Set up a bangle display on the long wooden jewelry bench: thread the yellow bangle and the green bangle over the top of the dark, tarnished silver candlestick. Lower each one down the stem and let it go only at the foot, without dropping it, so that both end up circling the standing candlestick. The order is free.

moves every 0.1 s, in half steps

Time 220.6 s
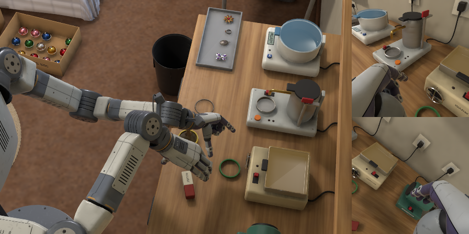C557 R507817418500600500599500483096t515488623i521606624m504606625r487607622l472604602e442784351 L538865463546580461436500423072t515512623i515395624m506457574r490460566l478461559e428858493

L521594481
L508574493
L503546497500498500500
L502522499e499500503
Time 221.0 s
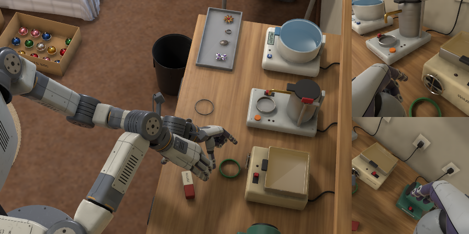C557 R507816418500600500599500484096t515488623i521606624m504606625r487607622l472604602e442784351 L540878461546580461436500423072t515512623i515395624m506457574r490460566l478461559e426860490

L499506498
hold
hold
hold
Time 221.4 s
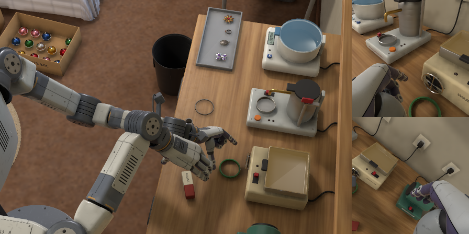C557 R507817418500600500599500484096t515488623i521606624m504606625r487607622l472604602e442784351 L540879461546580461437500423072t515512623i515395624m506457574r490460566l478461559e426860490

L509510495t500493501i500504501
L517522488
L525532479t500495501i500505501
L526538477i500503501e519488486
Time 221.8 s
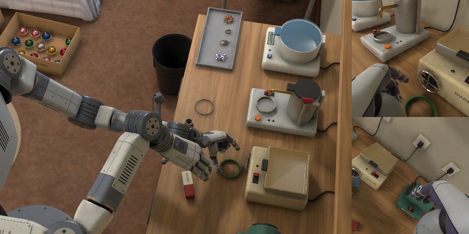C557 R507817418500600500599500483096t515488623i521606624m504606625r487607622l472604602e442784351 L544883458546580461437499423063t515506624i515400625m506457574r490460566l478461559e428859488

L519542481e517486501
L508538493t500499500e510492505
L502530499
L500520500t500494500i500505500
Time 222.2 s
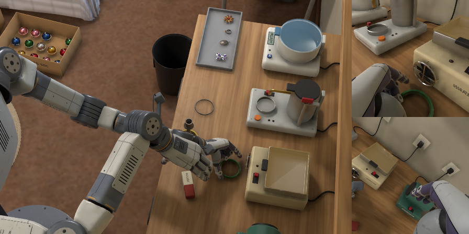C557 R507816418500600500599500484096t515488623i521606624m504606625r487607622l472604602e442784351 L546890457546580461437500423061t515505624i515401626m506457574r490460566l478461559e430857487

L500512500t500487500i500511500
L500506500t500487500i500511499
Lt500489500i500510500
L500502500t500499500i500499500
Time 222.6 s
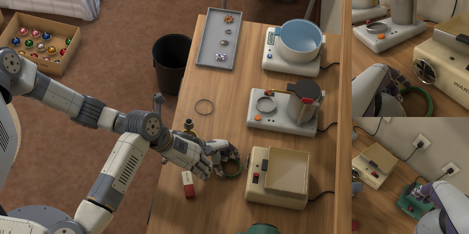C557 R507817418500600500599500484096t515488623i521606624m504606625r487607622l472604602e442784351 L546892456546580461437500423045t516494624i515411625m506457574r490460566l478461559e430857487

Lt499495500i500505500r500500499
Lt500489500i501510500m500500497r500500497l501499498
Lt500485500i501516500
L500490500i501514500m500500497r500500497l501499497
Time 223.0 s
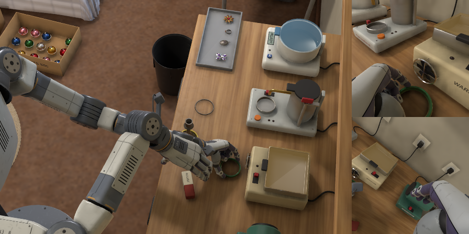C557 R507817418500600500599500483096t515488623i521606624m504606625r487607622l472604602e442784351 L546892456546580461437500423043t515493625i515413625m506457572r490460563l479460558e430857487

L500472500t500484499i501515500m500500497r500500497
L495450506m500500497l500500498
L485430513500502500500t501484499m500500497r500500497l500500498
L471418526500504500500m500500497l500500498
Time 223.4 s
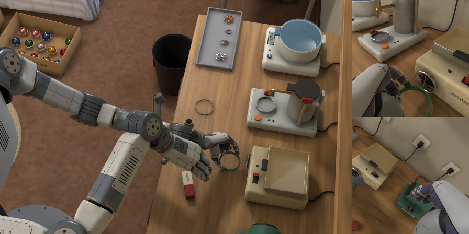C557 R507817418500600500599500484096t515488623i521606624m504606625r487607622l472604602e442784351 L544881458546580461436500423043t515492625i515412626m506457568r490460560l479460555e430857489

L455414537500506500500i501516499m500500497r500499497l500499498e481504559
L445412545500508500500
L440412549500510500500m500500497r500499498l500499498
L435424552500510500500
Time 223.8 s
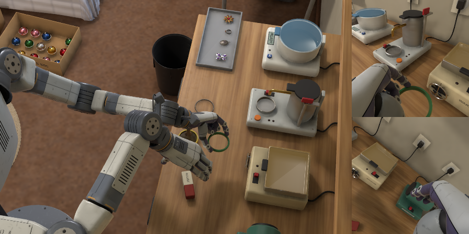C557 R507816418500600500599500484096t515488623i521606624m504606625r487607622l472604602e442784351 L533863467545580459432500427043t515492625i515413625m506457565r490459558l478459553e425858501

L427438561500512500500m500499498r500499498l500499498
L420462565501512502500
L417484568501514502500e429496586
L426500559500512500500m500499499r499499499e426494578
